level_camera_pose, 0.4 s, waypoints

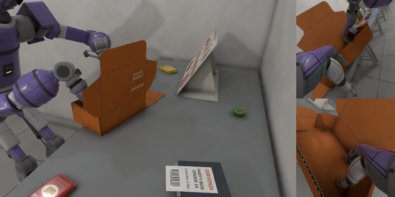R -182 468 707, -1 100 0, 98 1 -19, 59, tips 15 10 124, 21 84 125, 4 84 125, -13 85 121. L -184 439 936, 10 97 -23, -38 25 89, 88, tips 15 8 124, 21 -74 129, 4 -115 124, -13 -115 119. Base. Camera 1336, 0 47 88, 100 0 0
R454617427499600500598501481059t500500500i500500500m500500500r500500500 L454610484510597477462525589088t500500500i500500500m500500500r500500500 B500500500

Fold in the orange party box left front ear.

R453618425498600500599502488061m500502500 L448610482512597478455525586088t500501500i501495499m500501501
